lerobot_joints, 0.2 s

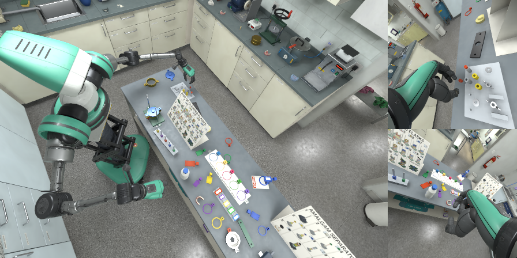R joints 32 79 -7 103 89 -78 -7, 468 -402 319, 0 0 -100, 92 39 0, 15, tips 17 26 106, 17 68 108, 6 44 74, -10 40 66, -22 39 60. L joints 39 55 -22 64 78 -64 -37, 560 480 110, 0 0 -100, -92 39 0, 23, tips 15 -28 124, 24 -66 126, 6 -66 125, -10 -40 66, -21 -40 59. Torso joints 332. Base. Camera 564 -528 1214, 6 46 -88, 99 7 10
{"right_j1.pos": 32.0, "right_j2.pos": 78.7, "right_j3.pos": -6.7, "right_j4.pos": 103.1, "right_j5.pos": 89.5, "right_j6.pos": -77.7, "right_j7.pos": -6.6, "right_grip.pos": 16, "right_thumb_x.pos": 16.7, "right_thumb_y.pos": 25.8, "right_thumb_z.pos": 106.0, "right_index_x.pos": 17.0, "right_index_y.pos": 68.3, "right_index_z.pos": 108.1, "right_middle_x.pos": 6.3, "right_middle_y.pos": 43.5, "right_middle_z.pos": 74.3, "right_ring_x.pos": -9.9, "right_ring_y.pos": 40.4, "right_ring_z.pos": 66.0, "right_little_x.pos": -21.6, "right_little_y.pos": 39.2, "right_little_z.pos": 59.8, "left_j1.pos": 39.1, "left_j2.pos": 55.4, "left_j3.pos": -21.7, "left_j4.pos": 64.0, "left_j5.pos": 78.3, "left_j6.pos": -63.7, "left_j7.pos": -37.2, "left_grip.pos": 24, "left_thumb_x.pos": 14.8, "left_thumb_y.pos": -27.9, "left_thumb_z.pos": 124.1, "left_index_x.pos": 23.6, "left_index_y.pos": -66.2, "left_index_z.pos": 125.7, "left_middle_x.pos": 6.1, "left_middle_y.pos": -65.8, "left_middle_z.pos": 125.3, "left_ring_x.pos": -10.0, "left_ring_y.pos": -40.2, "left_ring_z.pos": 66.2, "left_little_x.pos": -21.0, "left_little_y.pos": -39.5, "left_little_z.pos": 59.3, "t1.pos": 332.4, "forward.pos": 0.0, "left.pos": 0.0, "turn_left.pos": 0.0}

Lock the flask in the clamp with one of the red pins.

{"right_j1.pos": 31.7, "right_j2.pos": 79.0, "right_j3.pos": -6.5, "right_j4.pos": 103.5, "right_j5.pos": 89.6, "right_j6.pos": -77.5, "right_j7.pos": -6.4, "right_grip.pos": 16, "right_thumb_x.pos": 16.7, "right_thumb_y.pos": 25.8, "right_thumb_z.pos": 106.0, "right_index_x.pos": 16.9, "right_index_y.pos": 68.2, "right_index_z.pos": 108.1, "right_middle_x.pos": 6.3, "right_middle_y.pos": 43.6, "right_middle_z.pos": 74.5, "right_ring_x.pos": -10.0, "right_ring_y.pos": 40.3, "right_ring_z.pos": 65.2, "right_little_x.pos": -21.4, "right_little_y.pos": 39.2, "right_little_z.pos": 59.9, "left_j1.pos": 38.7, "left_j2.pos": 55.6, "left_j3.pos": -21.4, "left_j4.pos": 64.2, "left_j5.pos": 78.6, "left_j6.pos": -63.6, "left_j7.pos": -37.3, "left_grip.pos": 24, "left_thumb_x.pos": 15.0, "left_thumb_y.pos": -27.1, "left_thumb_z.pos": 124.1, "left_index_x.pos": 23.8, "left_index_y.pos": -65.7, "left_index_z.pos": 126.1, "left_middle_x.pos": 6.1, "left_middle_y.pos": -65.5, "left_middle_z.pos": 125.8, "left_ring_x.pos": -10.1, "left_ring_y.pos": -40.0, "left_ring_z.pos": 66.7, "left_little_x.pos": -20.7, "left_little_y.pos": -39.5, "left_little_z.pos": 59.4, "t1.pos": 332.4, "forward.pos": 5.1, "left.pos": -3.0, "turn_left.pos": -1.6}
